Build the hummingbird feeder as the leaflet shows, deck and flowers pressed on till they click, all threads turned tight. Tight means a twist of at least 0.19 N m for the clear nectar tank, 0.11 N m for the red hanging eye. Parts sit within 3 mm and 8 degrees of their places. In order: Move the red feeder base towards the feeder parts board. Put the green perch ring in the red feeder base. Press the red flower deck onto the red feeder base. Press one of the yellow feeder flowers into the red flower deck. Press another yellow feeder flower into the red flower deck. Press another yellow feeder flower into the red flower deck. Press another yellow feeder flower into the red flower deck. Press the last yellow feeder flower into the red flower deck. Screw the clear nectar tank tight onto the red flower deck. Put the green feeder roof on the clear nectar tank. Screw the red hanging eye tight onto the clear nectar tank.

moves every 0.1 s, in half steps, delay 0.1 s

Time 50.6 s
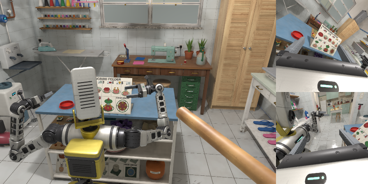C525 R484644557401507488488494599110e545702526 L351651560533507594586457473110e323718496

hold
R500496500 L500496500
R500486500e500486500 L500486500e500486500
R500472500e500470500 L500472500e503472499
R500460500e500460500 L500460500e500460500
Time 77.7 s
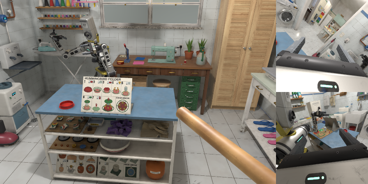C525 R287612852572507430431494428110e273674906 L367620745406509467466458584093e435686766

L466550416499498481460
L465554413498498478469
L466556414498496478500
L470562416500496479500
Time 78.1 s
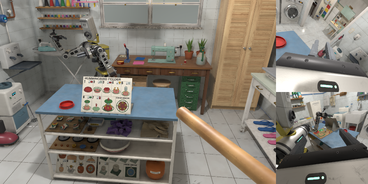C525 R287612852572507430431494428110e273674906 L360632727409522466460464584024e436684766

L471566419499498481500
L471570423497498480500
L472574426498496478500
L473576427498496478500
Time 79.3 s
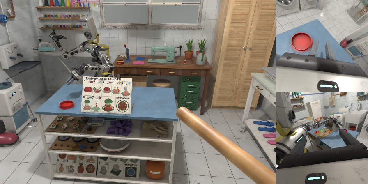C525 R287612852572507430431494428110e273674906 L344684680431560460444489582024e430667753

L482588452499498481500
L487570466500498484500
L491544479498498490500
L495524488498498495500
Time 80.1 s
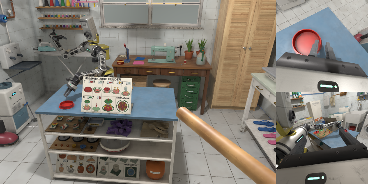C525 R287612852572507430431494428110e273673906 L340705669442571459441500581024e413673750

hold
hold
L491520491
L483540484
L483552489498500499500
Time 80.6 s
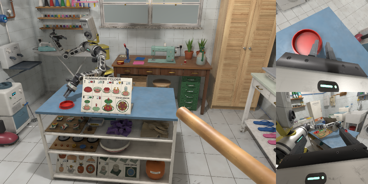C525 R287612852572507430431494428110e273674906 L338708667442571459441499581024e411673750

L490552493498500499500
L497542496
L498526499
L500512500
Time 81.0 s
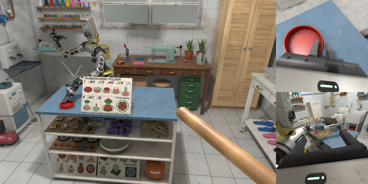C525 R287612852572507430431494428110e273674906 L337718666443571458441500581024e405676751

hold
hold
L500500500500500500476
hold
hold
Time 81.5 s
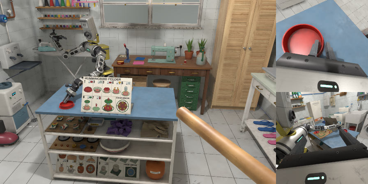C525 R287612852572507430431494428110e273674906 L337719666443571458441500581009e404676751

hold
hold
hold
L502482505
L504466518
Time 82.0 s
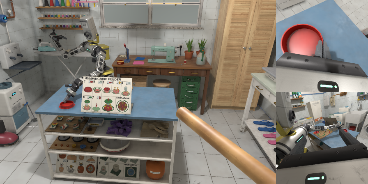C525 R287612852572507430431494428110e273674906 L337719666443571459441500581003e404676751

L512464545500498500500e566504508
L518470573
L518478589500498500500
L520486594500498500500
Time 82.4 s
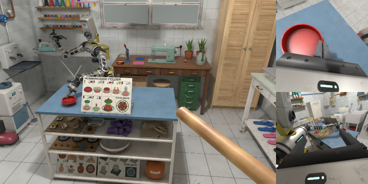C525 R287612852572507431431494428110e273674906 L340712678444571457440501580003e418676753

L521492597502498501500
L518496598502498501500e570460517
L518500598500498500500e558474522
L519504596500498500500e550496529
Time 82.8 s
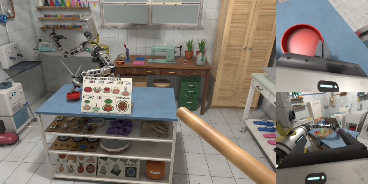C525 R287612852572507431431494428110e273673906 L344710699444570456438501579003e436668757

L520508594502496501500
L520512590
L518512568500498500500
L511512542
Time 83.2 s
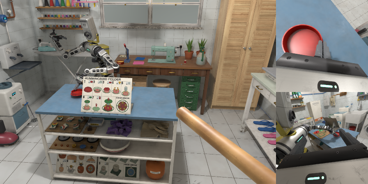C525 R287612852572507431431494428110e273674906 L347712720445570455437500578000e446672765

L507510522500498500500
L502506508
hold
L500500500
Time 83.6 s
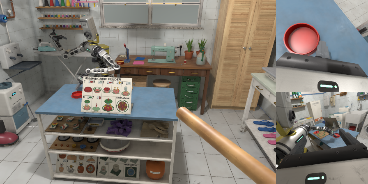C525 R287612852572507431431494428110e273674906 L349713724445570454436500577000e448675769

L502500501500500500510
L521494502500496500507
L550486504500490500500
L576476506503486499508
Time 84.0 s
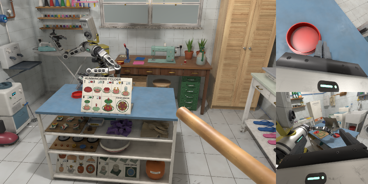C525 R286612852572507431431494428110e273674906 L352712724446570453434500575004e449676770

L589466507503484499516
L595466505501482498500
L597468504501482498500e535520582
L599474505502482496500e523532589
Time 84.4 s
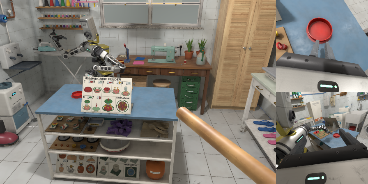C525 R287612852572507431431494428110e273674906 L372705726453571448425500567020e460678785

L601480506504482497500e509538589
L603486507503482499500e498542592
L604492510501482498500e498532589
L604496510501480498500e491530581
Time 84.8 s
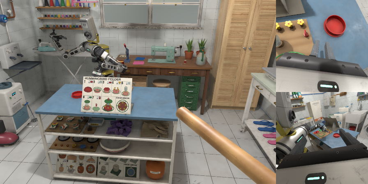C525 R287612852572507431431494428110e273674906 L394701728461572443417499556020e462686806

L603500512503480499500e487524575
L601504511503482499500e487516568
L603508512502482496500e480518559
L602512513504482497500e482514554
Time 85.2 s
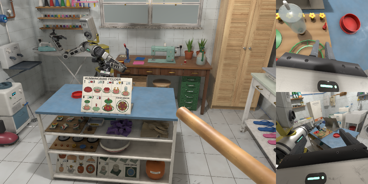C525 R287612852572507431431494428110e273673906 L417701731470574439410500544020e460691823

L601514515503482499500e491500554
L600518517501482498500
L596520520501482498500e488500544
L577518516501486498500e477516526
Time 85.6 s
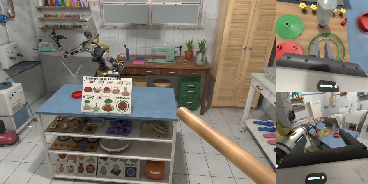C525 R287612852572507431431494428110e273674906 L439705735479575437405500531020e457691834

L553516515503490499500e478518516
L529510509500494500500
L512506504500496500500
L504502500
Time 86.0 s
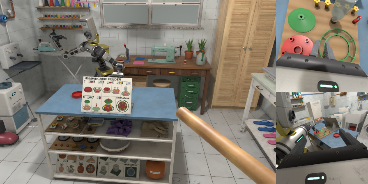C525 R287612852572507431431494428110e273673906 L449707738483575436403500525020e453694839

hold
hold
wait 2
L498514490
L500530479
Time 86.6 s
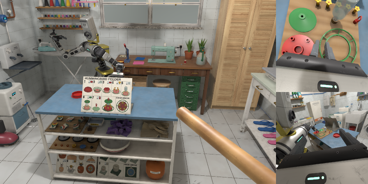C525 R287612852572507430431494428110e273674906 L449708738484575436403500524020e453694839

L500540479
L499540488
L500532496
L500522500501500498500
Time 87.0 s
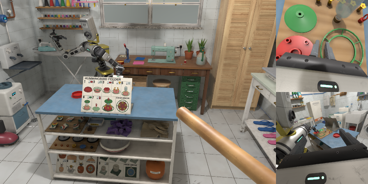C525 R287612852572507430431494428110e273673906 L449715734484575436403500525020e451697837

L500510500
hold
hold
L500500500500500500480
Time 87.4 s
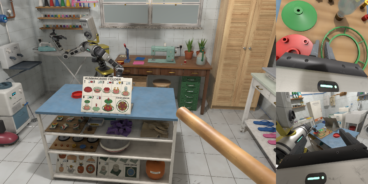C525 R287612852572507430431494428110e273673906 L449718734484576437403500524020e450697837

hold
hold
hold
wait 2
L494482499500502500500
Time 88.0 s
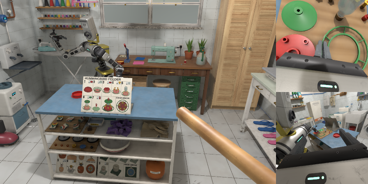C525 R287612852572507431431494428110e273673906 L449718734484576437403500525004e450697837

L480466496500504500500
L450460487500510500500
L421466478500514500500
L405474470499516502500
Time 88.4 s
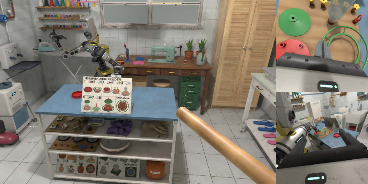C525 R287612852572507430431494428110e273673906 L442711732481576438404501530004e453696835

L401480465499516502500
L400484462500516500500
L402488459500516500500
L403490457500518500500
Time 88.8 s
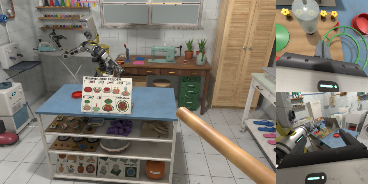C525 R287612852572507430431494428110e273673906 L420707724474576440409501541004e454697821

L405494454499518502500
L408498451499516502500
L409498449500516500500
L410502448500516500500e466494414
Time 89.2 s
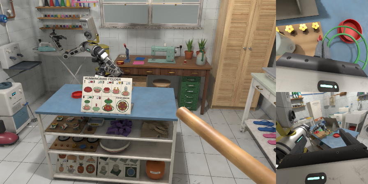C525 R287612852572507430431494428110e273673906 L399706713466576444415500552004e451697802

L412506444499516502500
L417512440499516502500
L423516441500516500500
L443518454500512500500
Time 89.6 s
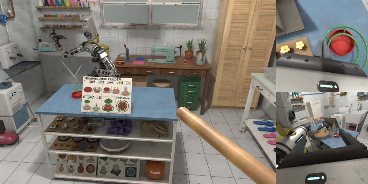C525 R287612852572507430431494428110e273674906 L380708700460576449422501562004e444695783

L465516468499508502500
L482510483
L492506494499502502500
hold
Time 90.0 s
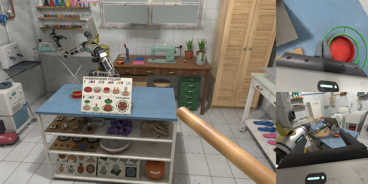C525 R287612852572507430431494428110e273674906 L373711694457576451425501566004e439692775

hold
L500500500
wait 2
L501504498
L499510497
L498516499
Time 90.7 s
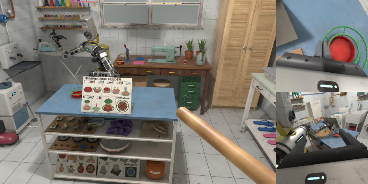C525 R287612852572507430431494428110e273674906 L373712693456575451425500567004e439692775

L500520500
L502524501
L500524500
L500522500
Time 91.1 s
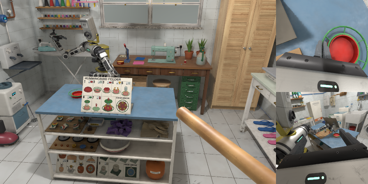C525 R287612852572507431431494428110e273674906 L373716693456575451425500567004e439694776

L500516500
L502510501
hold
hold
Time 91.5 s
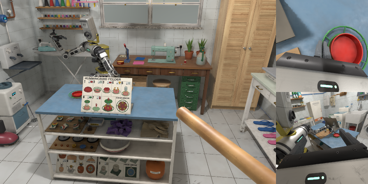C525 R287612852572507431431494428110e273674906 L373719693456575451425500566004e438694777

L500502500
L500502500501500498514
hold
hold
hold
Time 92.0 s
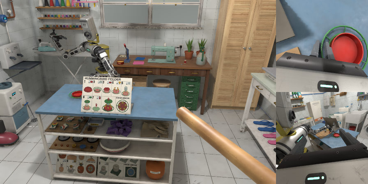C525 R287612852572507431431494428110e273674906 L373720693457576451425500566018e438694777

L500494500
L500476500
L504456505500498500508
L527452517500490500500
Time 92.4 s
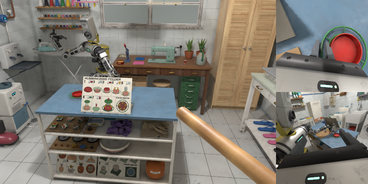C525 R287612852572507431431494428110e273674906 L373718693457576451425501566018e439694777

L553458533500482500512
L573468546499476502500
L585478550500474500510
L592486553500472500500
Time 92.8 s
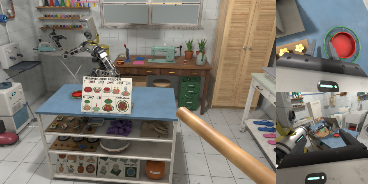C525 R287612852572507431431494428110e273674906 L383708700463575446418500557038e444694783

L593490554500472500500e521522579
L594492553500472500500
L594494553500472500500
L597498552500472500500
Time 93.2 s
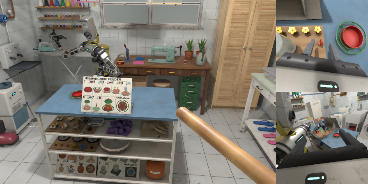C525 R287612852572507431431494428110e273674906 L403705712474575439408500539048e450699800

L597500552500472500500
L596502549500472500500
L596502549501474498500
L598504550501474498500
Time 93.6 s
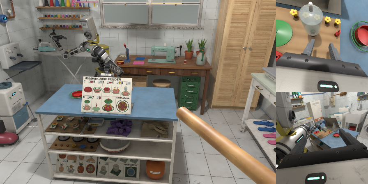C525 R287612852572507431431494428110e273674906 L424705724488575435402500518048e452700819

L599506548500472500500
L599506544500472500500
L600508542500472500500
L601512540500472500500
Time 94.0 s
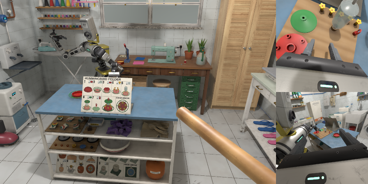C525 R287612852572507431431494428110e273674906 L446706735501575434400500498048e450698835

L597514536500474500500
L575512524500480500500
L550508513500486500500
L528504506
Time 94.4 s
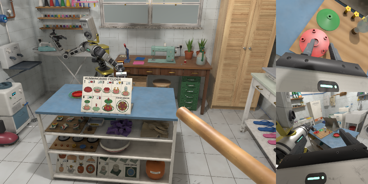C525 R287612852572507431431494428110e273674906 L466708742513575435402499480048e449697843

L512502502
hold
L500500500
L500500500500498500500
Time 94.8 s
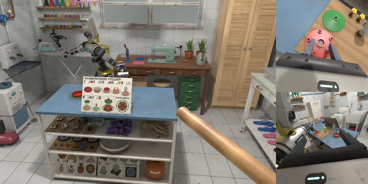C525 R287612852572507430431494428110e273674906 L470709743515575435403500477048e449696844

hold
hold
hold
L504510488
L507522479499500497500
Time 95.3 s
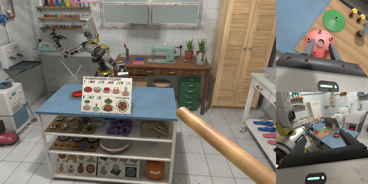C525 R287612852572507430431494428110e273674906 L470709743516575435403499476048e449696844

L506530480
L504530488
L503524495
L501518498
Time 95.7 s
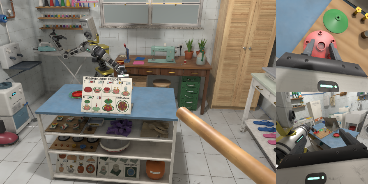C525 R287612852572507430431494428110e273674906 L471715739516574435403501476048e448698841

hold
L500502500
L500500500498502499460
L500500500500502500460
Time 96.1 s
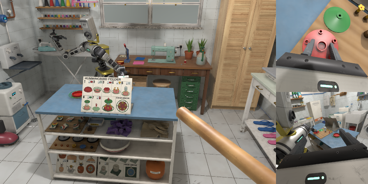C525 R287612852572507430431494428110e273674906 L471717739517574435403501476048e447699841

L500500500500500500460
L500500500500500500490
L500500500500500500490
L500500500500500500490
